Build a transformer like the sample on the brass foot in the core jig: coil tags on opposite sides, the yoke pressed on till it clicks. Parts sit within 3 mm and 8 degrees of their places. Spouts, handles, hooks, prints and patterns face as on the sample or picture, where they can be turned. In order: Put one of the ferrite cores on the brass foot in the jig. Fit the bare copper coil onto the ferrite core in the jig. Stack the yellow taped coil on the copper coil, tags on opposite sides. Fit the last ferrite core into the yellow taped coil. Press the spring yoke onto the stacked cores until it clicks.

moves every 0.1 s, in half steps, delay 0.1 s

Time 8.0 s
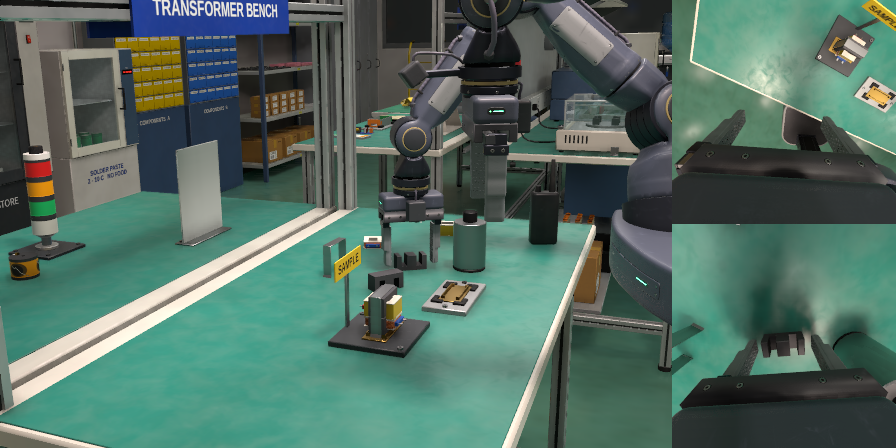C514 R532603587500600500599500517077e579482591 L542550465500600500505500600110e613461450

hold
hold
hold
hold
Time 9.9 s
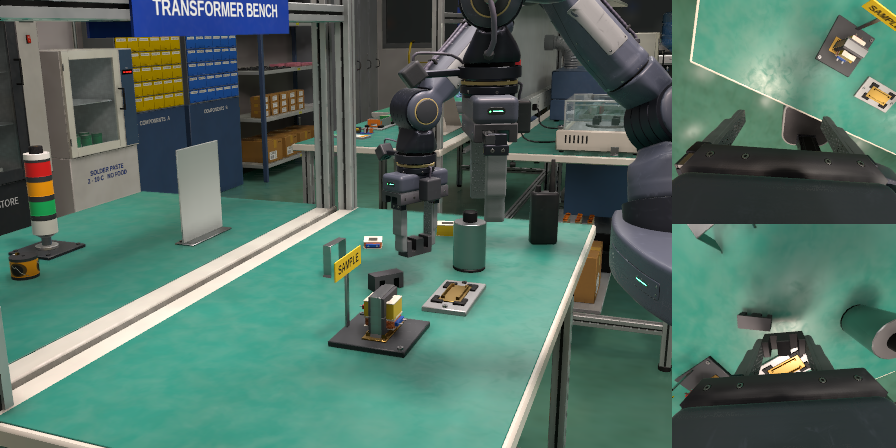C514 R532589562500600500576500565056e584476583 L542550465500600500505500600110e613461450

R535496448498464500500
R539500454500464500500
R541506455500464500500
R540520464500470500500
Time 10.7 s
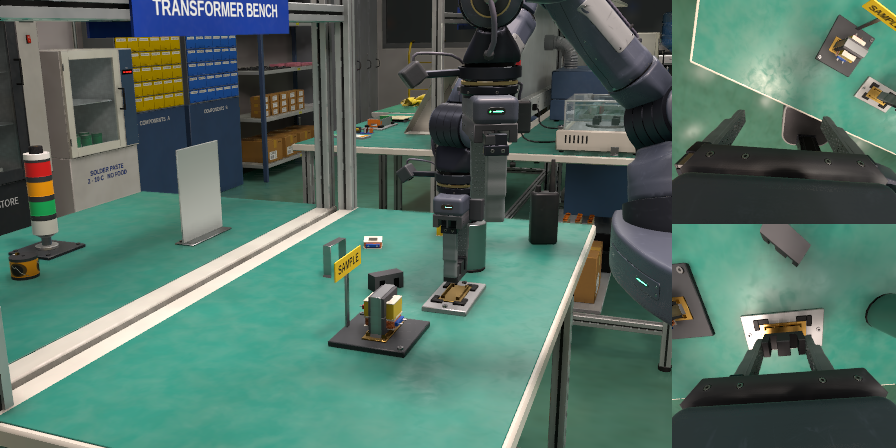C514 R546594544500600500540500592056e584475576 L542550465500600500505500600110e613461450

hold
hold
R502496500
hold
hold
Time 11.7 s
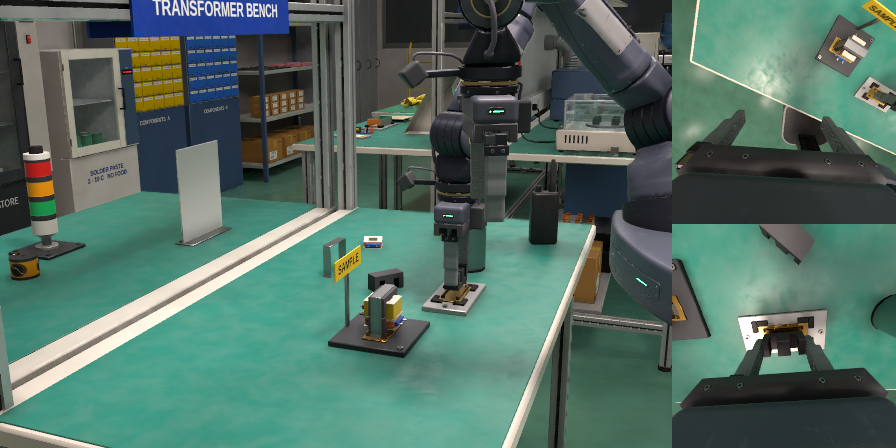C514 R546597544500600500539500592056e583477575 L542550465500600500505500600110e613461450

R502514502
R502508502
hold
hold
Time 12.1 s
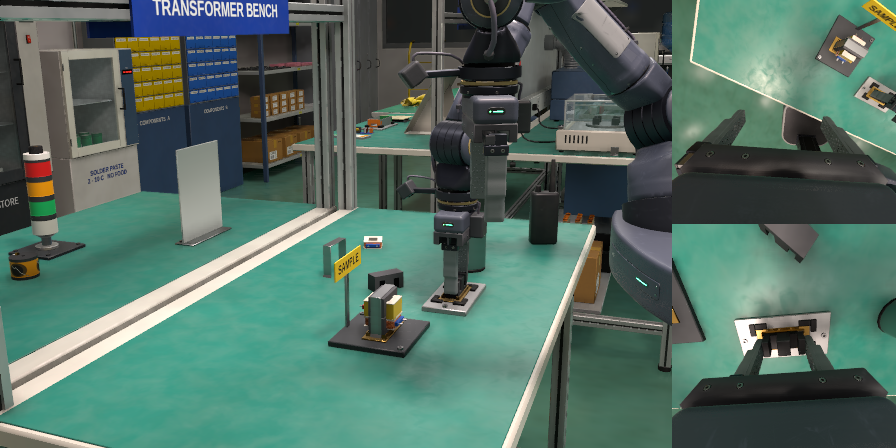C514 R546600544500600500540500592056e581479574 L542550465500600500505500600110e613461450

R502500500500500500514
hold
hold
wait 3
R500496502
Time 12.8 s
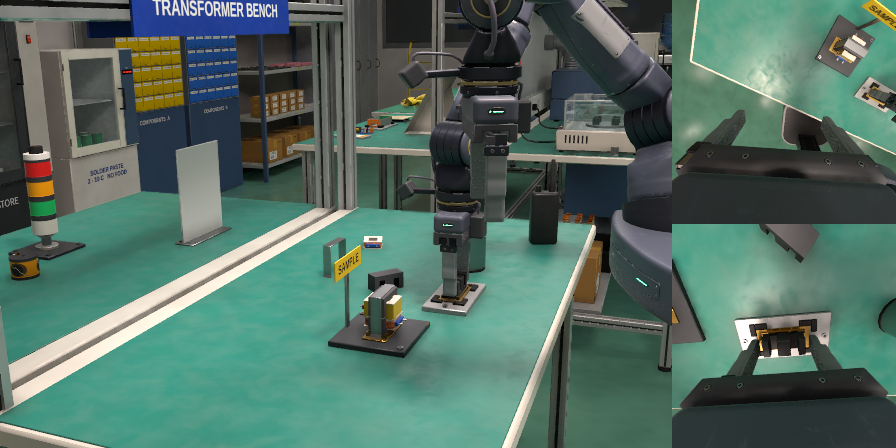C514 R546601544500600500540500592070e581479574 L542550465500600500505500600110e613461450

R500486502
R500474502
R498460506
R493454514500502500487
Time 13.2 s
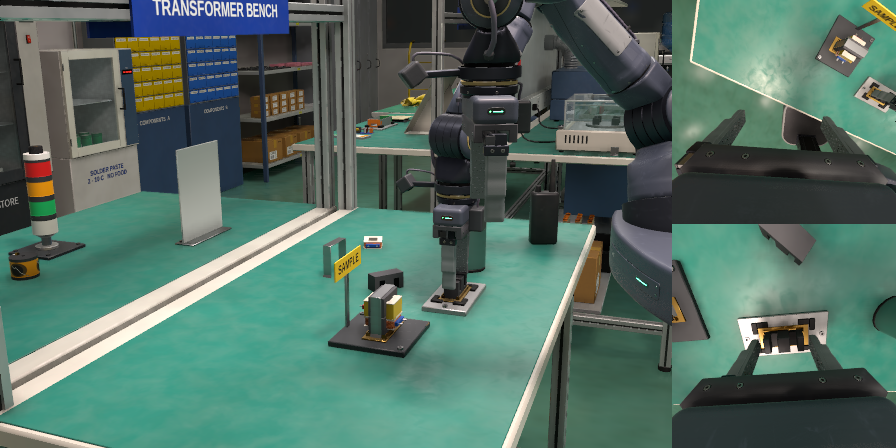C514 R546597544500600500540500592070e582477575 L542550465500600500505500600110e613461450

R474458538500510500500
R459470559500520500500e503498544
R454482573500528500500
R455488579500534500500
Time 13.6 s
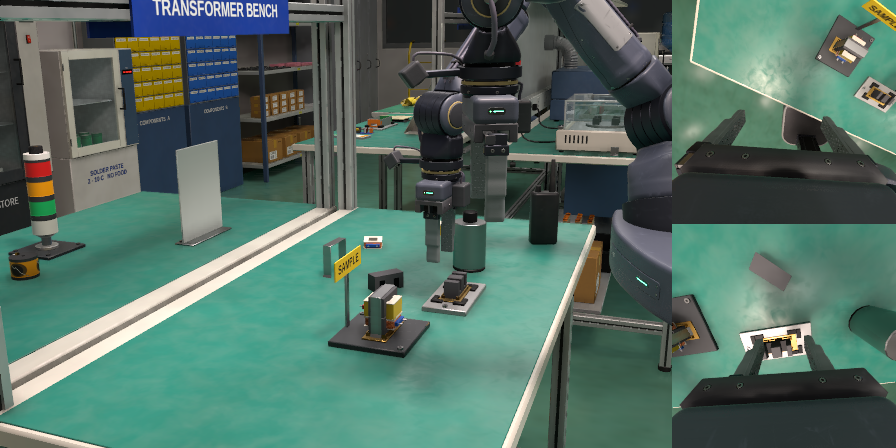C514 R539589553500600500549500587057e586474582 L542550465500600500505500600110e613461450

R459492579500536500500
R461496581500538502500
R465498582500538502500
R467498586500538500500
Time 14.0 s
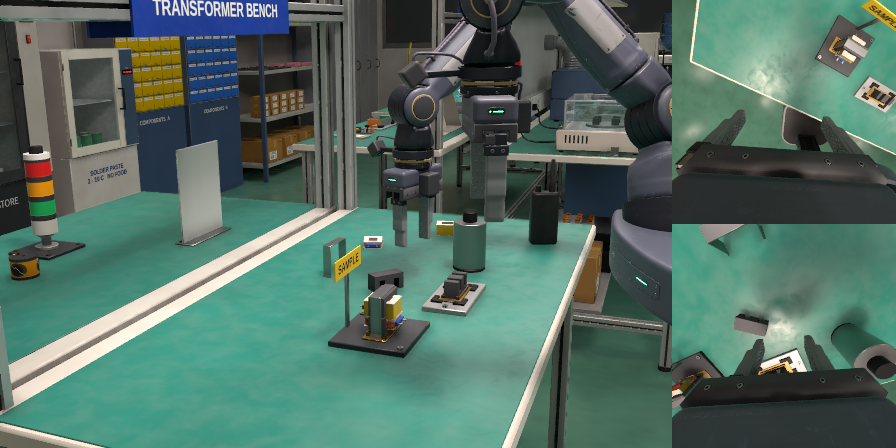C514 R530588570500600500571500570057e585476589 L542550465500600500504500600110e613461450

R471500584500536500500
R473502584500536500500
R475502584500536500500
R477502588502538500500
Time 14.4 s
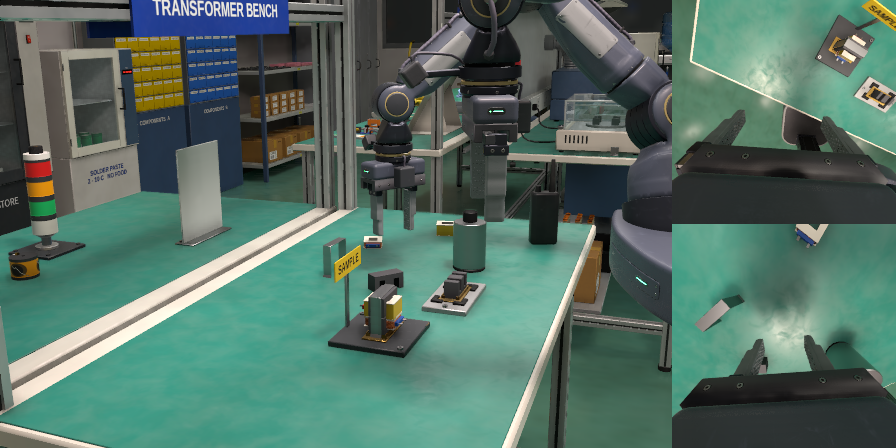C514 R523588589500600499588500548057e583479595 L542550465500600500505500600110e613461450

R479504585502538502500
R481506587500536502500
R487508587500536500500
R489508587500536500500
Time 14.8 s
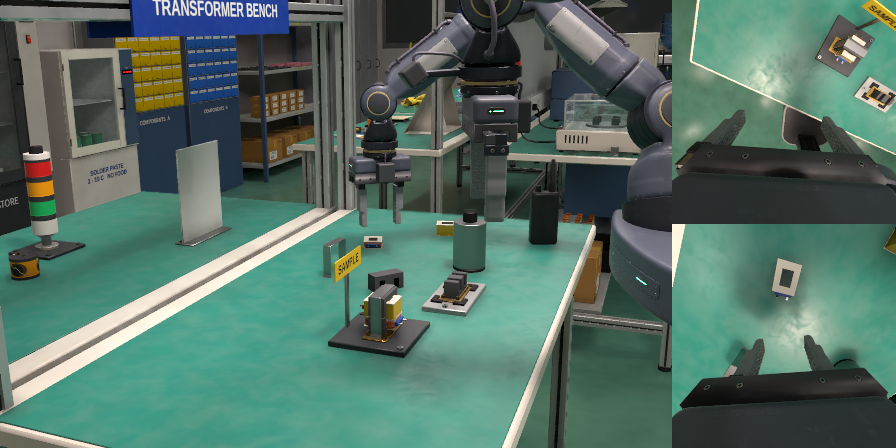C514 R519590608500600500598500522057e581483601 L542550465500600500505500600110e613461450

R491512589500536500500
R495518588502532500500
R500526574502524502500
R503532558500514502500
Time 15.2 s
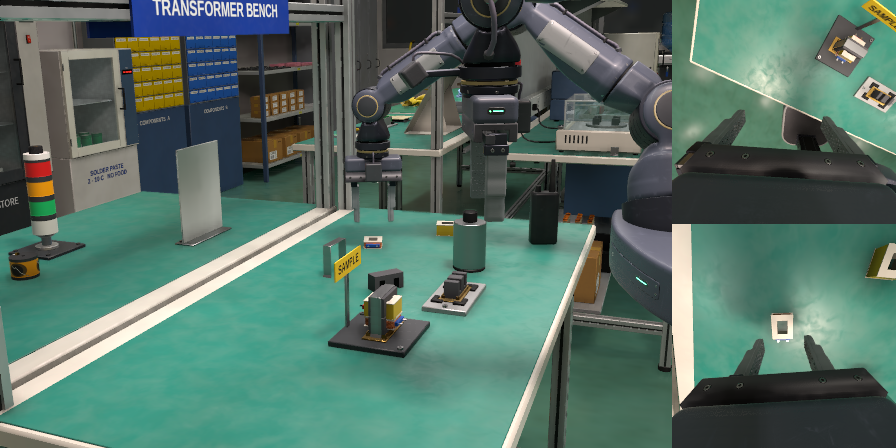C514 R517593627501600500600499496057e579489607 L542550465500600500505500600110e613461450

R502528530
R503522510
R502512500
hold
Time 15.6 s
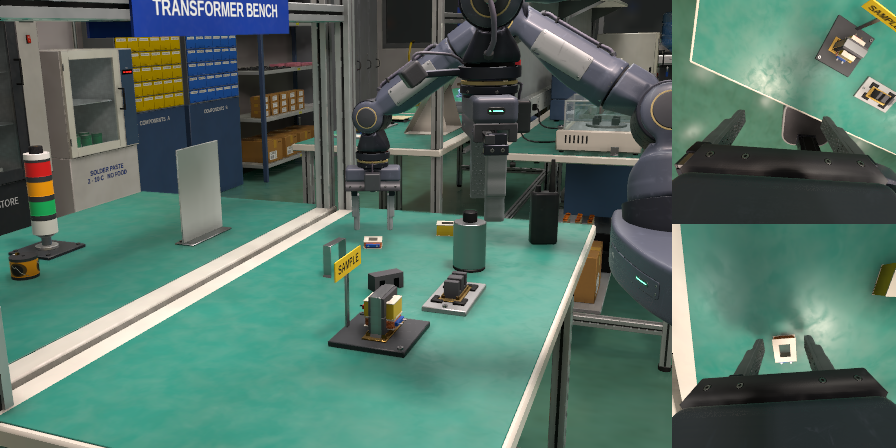C514 R517599633500600500600500492057e577494611 L542550465500600500504500600110e613461450

hold
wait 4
R500506500500502500494
R500516500
R502520500
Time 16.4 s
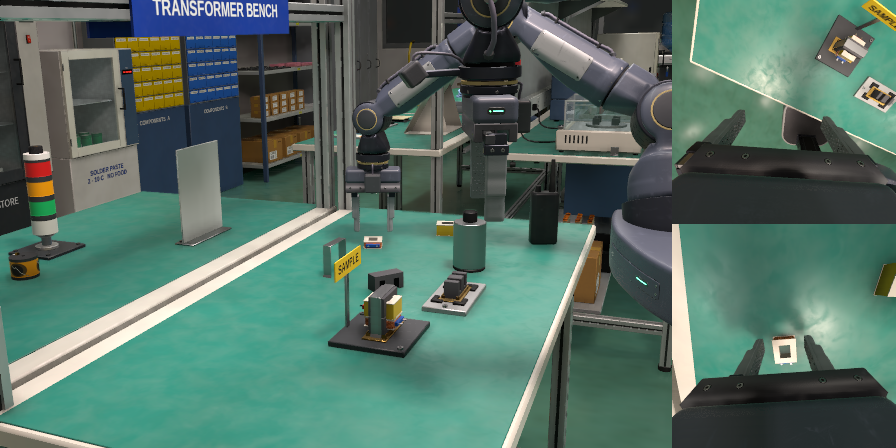C514 R517600633500600500600500492057e577495611 L542550465500600500505500600110e613461450

R502520500
R502516500
R500512500
hold
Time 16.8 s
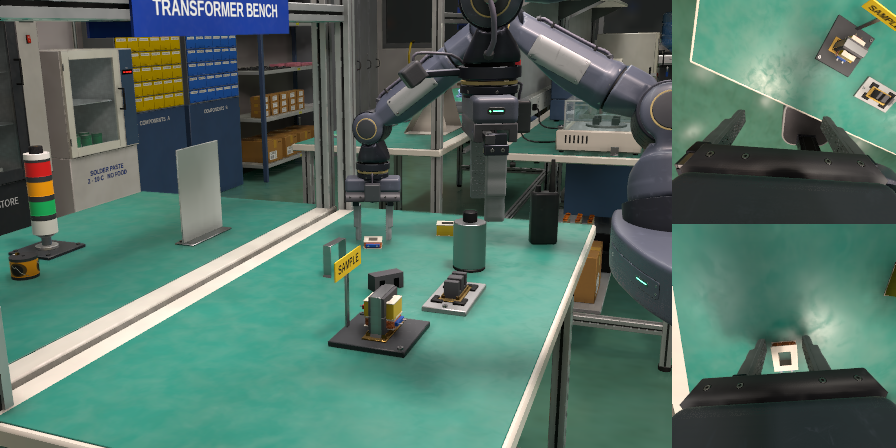C514 R517605633500600500600500492051e575498611 L542550465500600500505500600110e613461450

hold
R502498500500500500481
hold
hold
hold
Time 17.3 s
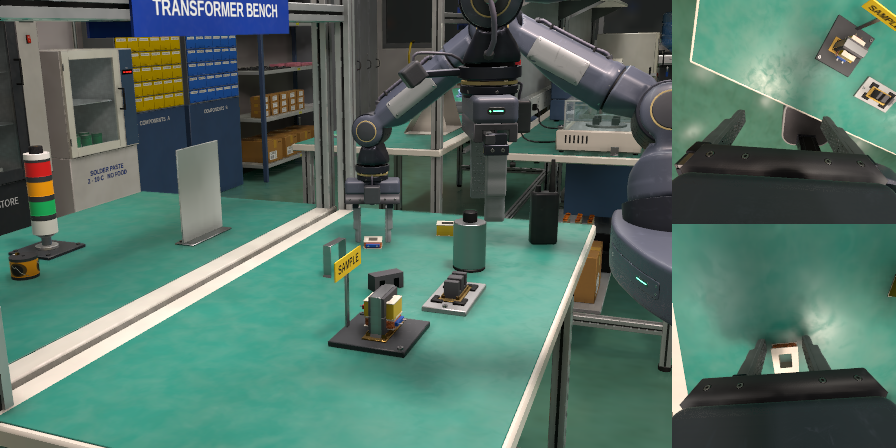C514 R517605633500600500600500492051e575498611 L542550465500600500505500600110e613461450

hold
R502498498500500500492
hold
hold
hold
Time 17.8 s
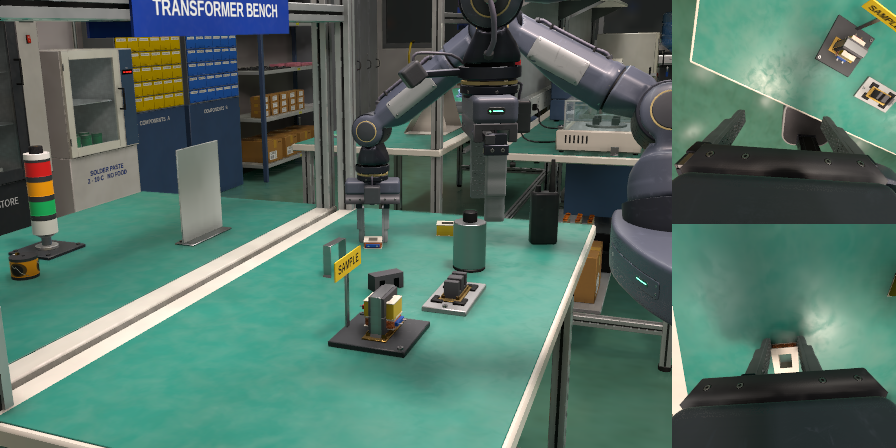C514 R517605633500600500600500492037e575498611 L542550465500600500505500600110e613461450

R502486500
R502474498
R505462484500496500500
R512454465500492500500e519464489
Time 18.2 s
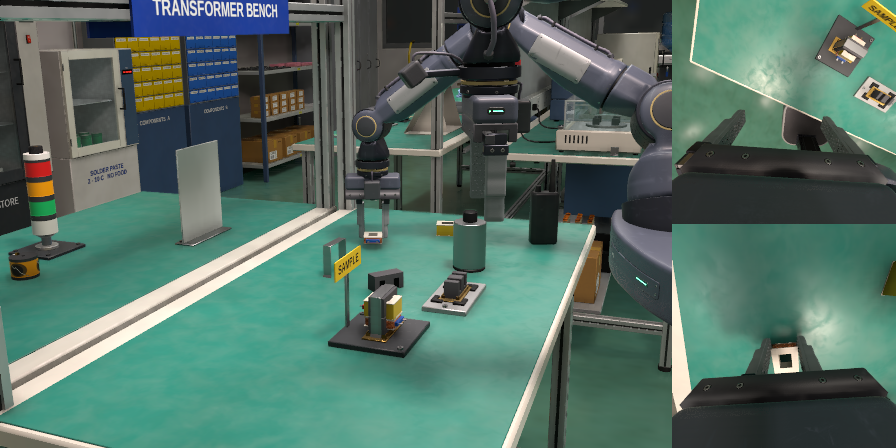C514 R517602632500600500600500492037e576497611 L542550465500600500505500600110e613461450

R517456443500482500500e523456483
R522464427500472500500
R523472420500468500500
R523476420500466500500
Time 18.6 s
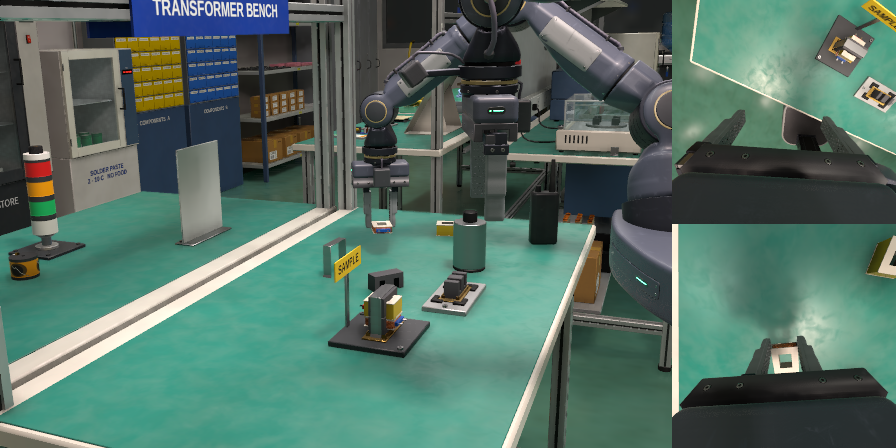C514 R521594619500600500600500508037e580487607 L542549465500600500505500600110e613461450

R523480422500464500500
R523482422500464500500
R523484420498464500500
R523486420498464498500
